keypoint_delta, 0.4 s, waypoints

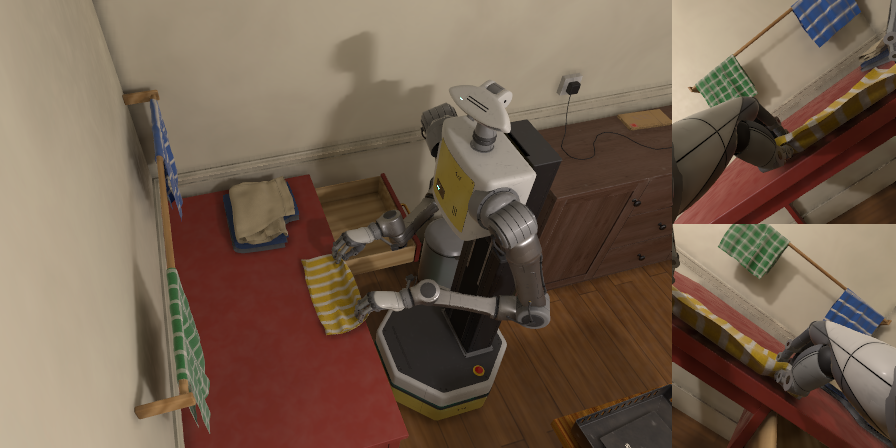R 19 1502 1204, -59 77 -24, -71 -63 -29, 0, tips 18 47 132, 27 60 135, 6 58 134, -11 55 132. L 89 1503 976, -62 77 -11, 76 63 14, 0, tips 18 -48 132, 24 -61 136, 5 -59 134, -11 -55 132. Base. Camera 2328, 0 74 68, 100 0 0

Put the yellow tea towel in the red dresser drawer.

R492471497501501501501502501t504531483i494481491m500491496r500499500 L489470497503501501503502501t504471484i496524489m500510496r500500500 B499500500
